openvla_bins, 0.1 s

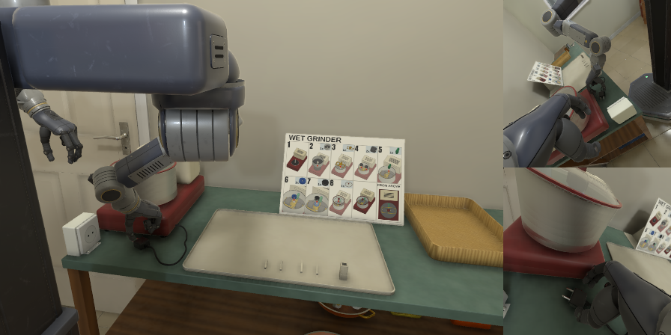R -321 188 953, -19 88 43, 56 -26 79, 44, tips 15 17 124, 24 77 125, 6 76 125, -10 40 66, -22 39 60. L -554 -29 955, -1 95 33, -98 -6 16, 53, tips 15 -13 124, 24 -81 126, 6 -81 125, -10 -41 66, -21 -39 60. Base. Camera 542, 1 -95 -32

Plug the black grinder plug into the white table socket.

128 134 130 128 128 128 98 128 129 128 128 126 128 128 126 128 128 128 128 128 128 128 128 128 128 128 128 128 142 128 128 128 128 128 128 128 128 128 128 128 128 128 128 128 128 128 128
